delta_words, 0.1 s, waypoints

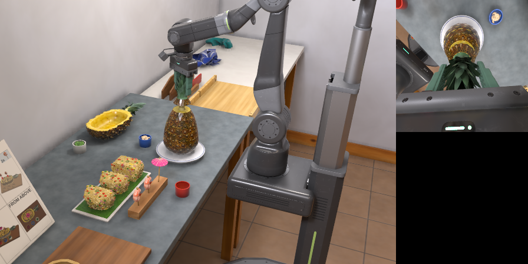R -29 680 1617, 0 100 0, -63 0 78, 56. Base. Camera 1807, 2 47 88, 100 -4 0

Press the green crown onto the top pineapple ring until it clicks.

R near 2 tipaway 0 close 1 B500500500
